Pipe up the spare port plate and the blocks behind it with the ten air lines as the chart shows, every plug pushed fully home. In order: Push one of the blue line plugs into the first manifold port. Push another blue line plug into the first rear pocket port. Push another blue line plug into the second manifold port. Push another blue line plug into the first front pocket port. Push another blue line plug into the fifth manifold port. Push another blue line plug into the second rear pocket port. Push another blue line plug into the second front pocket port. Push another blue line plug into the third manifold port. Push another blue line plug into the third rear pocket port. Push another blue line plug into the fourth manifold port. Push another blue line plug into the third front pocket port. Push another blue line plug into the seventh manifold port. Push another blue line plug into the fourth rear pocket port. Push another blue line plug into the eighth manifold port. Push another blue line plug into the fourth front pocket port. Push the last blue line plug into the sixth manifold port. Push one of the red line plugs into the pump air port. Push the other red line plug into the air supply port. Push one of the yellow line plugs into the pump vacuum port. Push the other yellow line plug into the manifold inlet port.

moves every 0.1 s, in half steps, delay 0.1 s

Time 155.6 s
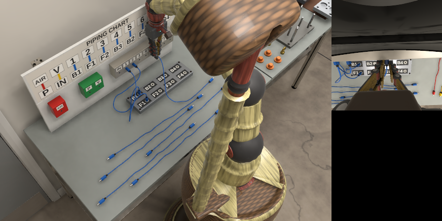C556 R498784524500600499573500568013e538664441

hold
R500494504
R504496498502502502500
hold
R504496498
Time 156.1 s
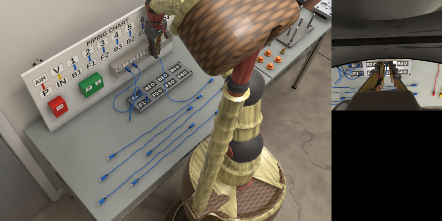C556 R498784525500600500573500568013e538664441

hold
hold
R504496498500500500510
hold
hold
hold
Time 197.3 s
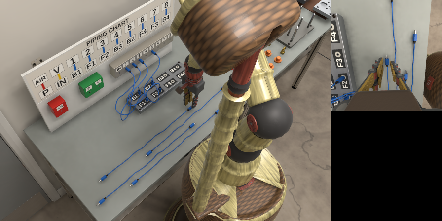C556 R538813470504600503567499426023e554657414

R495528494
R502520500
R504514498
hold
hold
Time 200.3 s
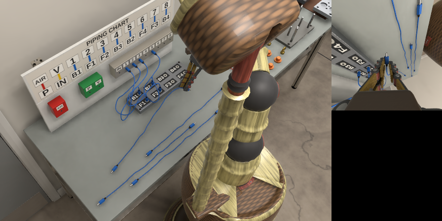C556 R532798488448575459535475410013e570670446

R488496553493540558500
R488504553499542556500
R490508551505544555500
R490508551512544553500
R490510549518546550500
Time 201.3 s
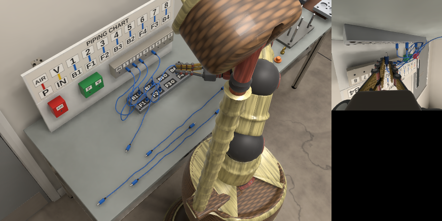C556 R524801514402505518482500402013e583703460

R453516510502506502500
R457512506
R470508503
R480504500
Re491518487
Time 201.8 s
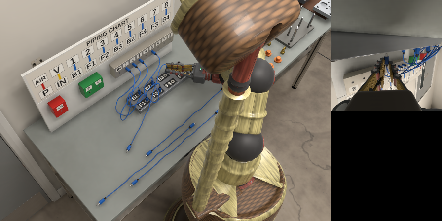C556 R514805517402503522478501402013e577706462

Re495516486
hold
hold
R498498498
hold
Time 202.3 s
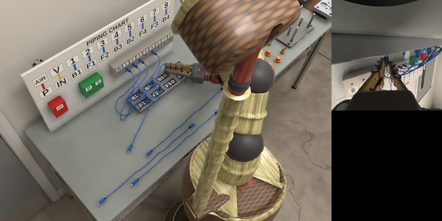C556 R513806518402503522478501402013e577707460

R496496496
R494496496
hold
hold
hold
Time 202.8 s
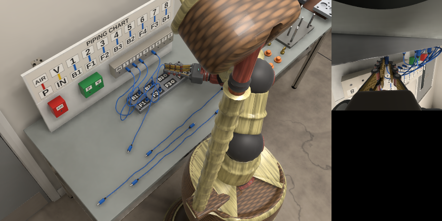C556 R512806517402504522478501402013e576707460

R502502496502500502500
R502506496
R502512498504500502500
R500514498
R500516496
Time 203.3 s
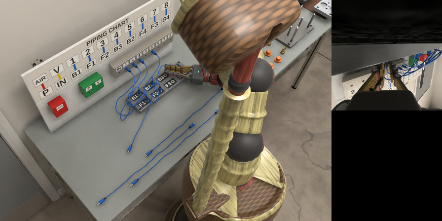C556 R513808517402502521479502402013e576710461

R498514496
R498516496
R498516498
R498518498498500496500
R496518498
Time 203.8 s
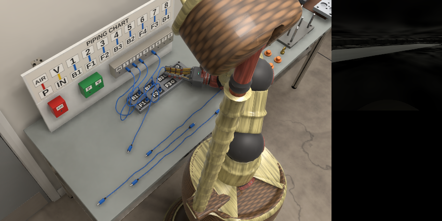C556 R513812517402501521479503402013e577714463

R496512496499502494500e499504494
Re499504494
R498504496498500496500
R498498496498500498500
hold
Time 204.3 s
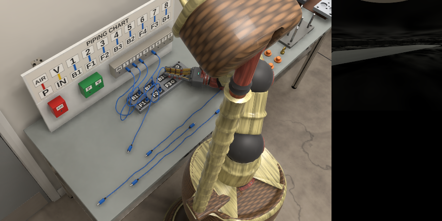C556 R513812517402501521479502402013e577714462

R498496496
hold
hold
R498498496500500500510
hold
hold
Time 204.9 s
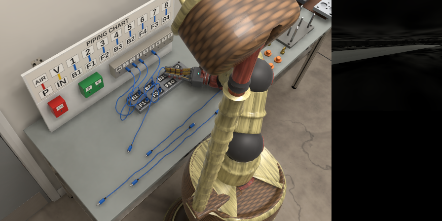C556 R513811517402502522478502402013e577714462

hold
hold
hold
R504494498
R512492497
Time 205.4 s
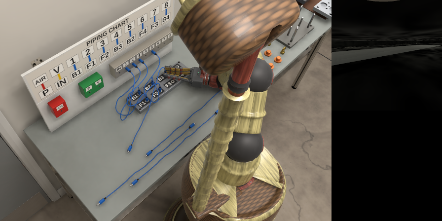C556 R513812517402502522478502402023e576714461

R527486492
R545476488
R561456485506494497500
R568436482513484493500
R562414483523472488500
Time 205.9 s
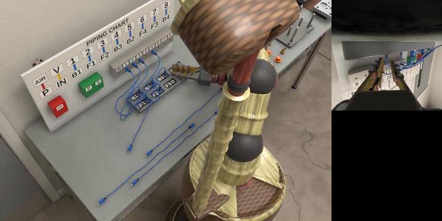C556 R526803514402503518483507402023e585706458

R550398484536456481500
R537388485548444476500
R525390484554436476500
R508404471556432481500
R492428455555430485500
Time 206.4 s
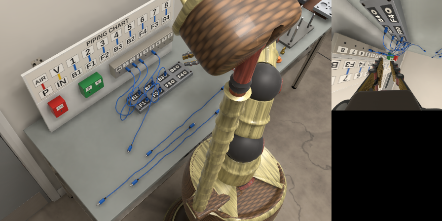C556 R535777509406524476533545417023e584686453

R471454435555430489500
R453478420557428495500
R440492407556426499500
R436500402554424501500
R436502402554424505500
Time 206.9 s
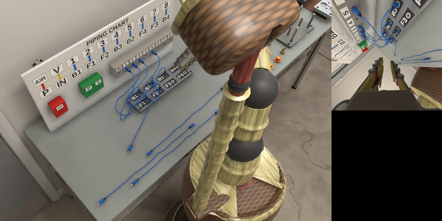C556 R522772489436552443571569483023e568674443

R436502404553422509500
R436502404551420510500
R436502404549420512500
R438502406545420514500
R439502409543420516500
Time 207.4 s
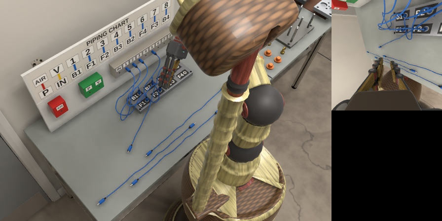C556 R505774464474576440547564561023e552663423

R439502413541420515500
R441500415539420517500
R443500417537420519500
R443500417535420519500
R443500417533420517500
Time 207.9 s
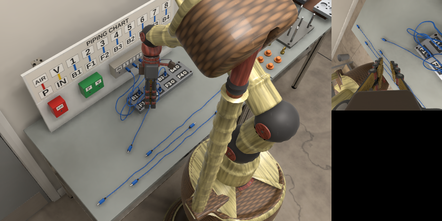C556 R488775442500593463478536591023e548656400

R443500417531420517500
R443502417529420518500
R443502419529420518500
R450510428527428516500
R459524440521440512500
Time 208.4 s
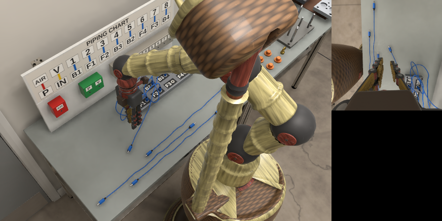C556 R472777421503600493418507557023e551654385

R471544457513458509500
R484564475506478504500
R495578488502492502500
R498584496
R502582498
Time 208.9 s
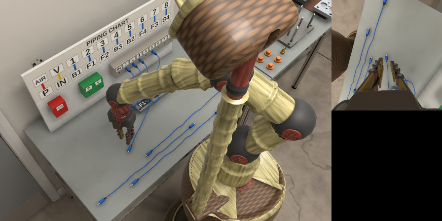C556 R467795414501600501407501538023e543660386

R504574498
R504556498
R504538500
R504520500
R502506500500500502500
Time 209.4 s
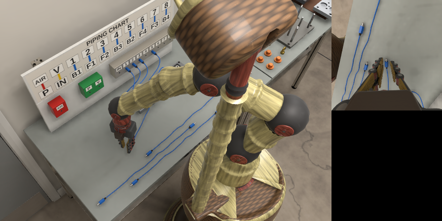C556 R467809414501600500408501538023e536665388

hold
hold
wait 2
R506496501
R508496501
R506496501
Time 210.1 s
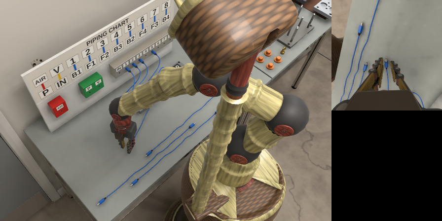C556 R467809414500600500408500538023e537665388

hold
hold
R507504511e485496511
R512514523e481502514
R515526533e482512519
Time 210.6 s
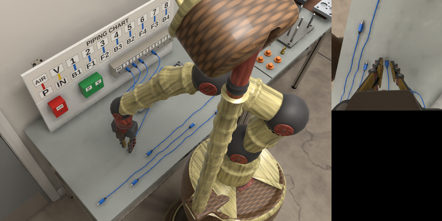C556 R468810415500600500407500538023e536665389

R519534532
R512530523500500502500
R507526509
R504520502
R502514500
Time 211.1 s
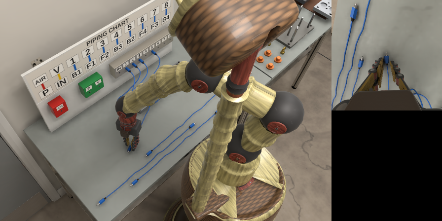C556 R471819421500600499408500538023e532669393

hold
R504502498500500500490
R504502498500500500477
hold
hold
hold
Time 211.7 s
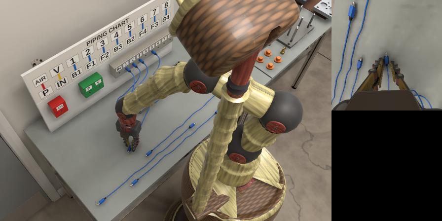C556 R471820421500600500407500538021e531670393

hold
hold
hold
hold
hold
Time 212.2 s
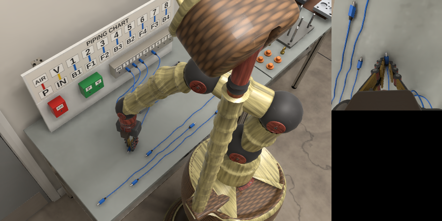C556 R471820421500600500407500538013e531670393

hold
hold
R504494496
R504482494
R505458492
R507434491
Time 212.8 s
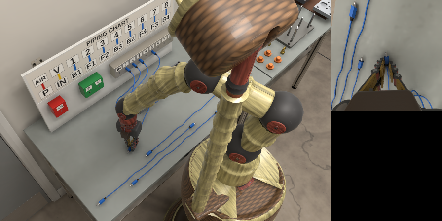C556 R471818421500600500407500538013e534667392

R509410489
R509394489
R507380491500502500500e556456475
R508378497500504498500e558462475
R513384515498516498500
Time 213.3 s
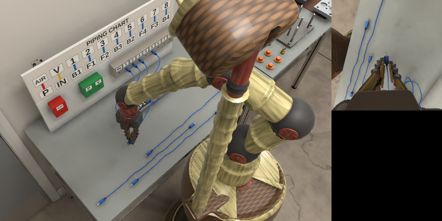C556 R473792418499600501408498539013e550655385

R517398536498530498500
R523420566498548498500
R528442591500562498500
R533464609500570498500
R534482617500574498500
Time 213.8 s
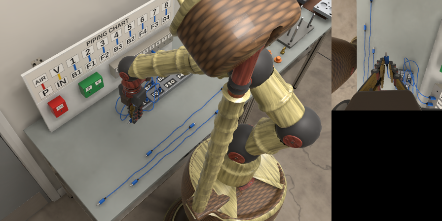C556 R478771433499600499430500571013e555650386

R534492623502576498500
R536498623502576498500
R536498623502576498500
R536498623502576498500
R538500624502576498500
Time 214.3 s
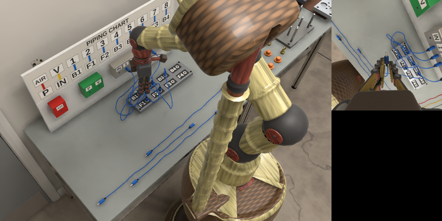C556 R487770466500600498491502600013e549652400

R536500623504576498500
R536500623504574498500
R534500621502572498500
R529508611502566498500
R520516594504554498500
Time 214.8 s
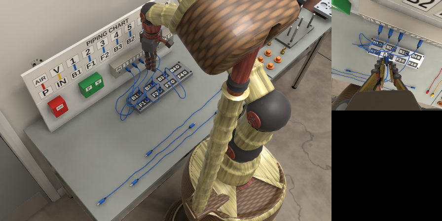C556 R496770498500600498555501583013e544657419

R508530567504536500500
R498540544502520500500
R494546528502510500500
R490542519
R491530511
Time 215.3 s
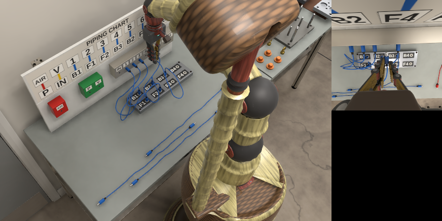C556 R496780512501600499574500568013e540665430

R496518506
R500506502
hold
hold
hold
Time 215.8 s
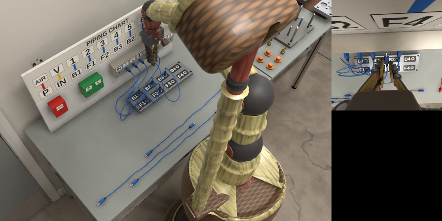C556 R495784513501600500574500568013e539666431

R500498502
R496496506
R491496509
R489496511
R491494511
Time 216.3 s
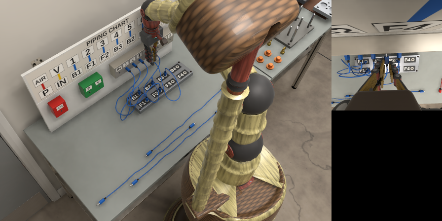C556 R493784515501600499574500568013e538668433

R491494511
R489494513502500502500
R489494515
R489494513504500504500
R489492515
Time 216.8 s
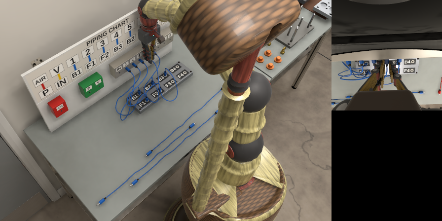C556 R491784517501600498574500568013e536669435

R491492511
hold
R498494504504500502500
R502496498502500500500
R504496498
